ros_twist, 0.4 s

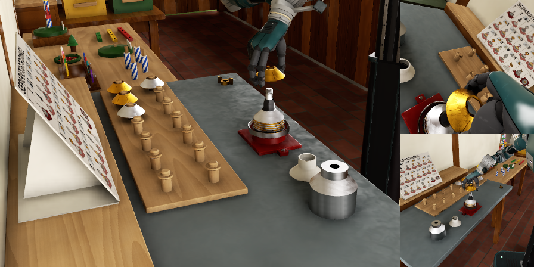R 430 -99 178, 3 4 -100, 100 -3 2, 72, tips 15 4 124, 24 90 126, 6 91 125, -10 40 64, -22 39 57. Base. Camera 1467 656 615, -65 -63 -42, -68 73 -4

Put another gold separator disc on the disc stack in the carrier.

twist: {linear: {x: -0.001, y: 0.005, z: -0.101}, angular: {x: 0.00, y: 0.03, z: 0.04}}
gripper: {position: 0.068}
thumb: {thumb_x: 0.000, thumb_y: 0.000, thumb_z: 0.000}
index: {index_x: 0.000, index_y: 0.000, index_z: 0.000}
middle: {middle_x: 0.000, middle_y: 0.000, middle_z: 0.000}
ring: {ring_x: 0.000, ring_y: 0.000, ring_z: 0.000}
little: {little_x: 0.000, little_y: 0.000, little_z: 0.000}
cmd_vel: {linear: {x: 0.000, y: 0.000}, angular: {z: 0.000}}
